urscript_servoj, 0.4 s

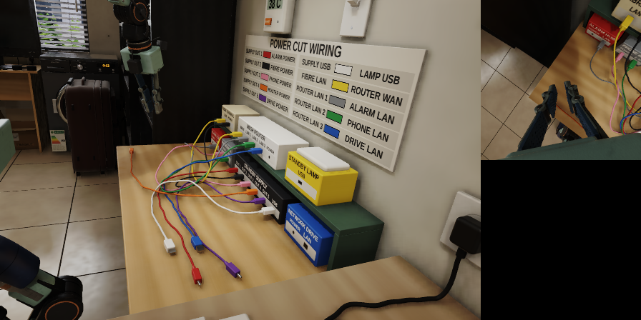R joints -43 24 -1 109 6 28 -13, 429 377 899, 22 25 -94, 76 -65 0, 20. Torso joints 289. Camera 307 -653 1129, 36 86 -36, 93 -36 8
servoj([-0.7547, 0.4211, -0.0230, 1.9024, 0.1072, 0.4871, -0.2215])
rq_move(218)
set_torso([0.289])

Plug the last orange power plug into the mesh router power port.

servoj([-0.6412, 0.4201, 0.1645, 2.0199, 0.1482, 0.4009, -0.5181])
